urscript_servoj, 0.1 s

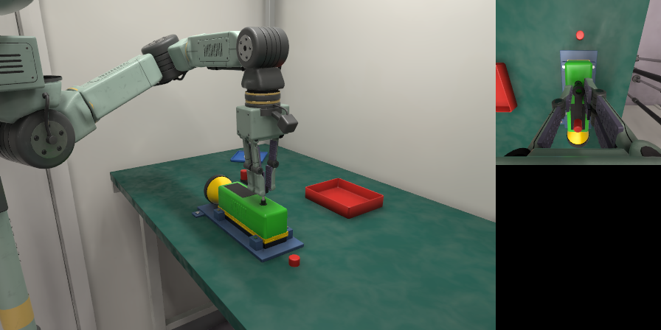R joints -9 110 79 113 68 91 1, 493 -338 125, 0 -1 -100, -95 30 0, 19. Torso joints 601. Base. Camera -29 -739 376, 73 61 -31, 64 -77 -2
servoj([-0.1528, 1.9135, 1.3821, 1.9768, 1.1859, 1.5960, 0.0135])
rq_move(214)
set_torso([0.601])
set_base([0.000, 0.000, 0.0000])

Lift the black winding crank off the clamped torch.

servoj([-0.1654, 1.9368, 1.3312, 1.9718, 1.1438, 1.6325, 0.0115])
rq_move(232)
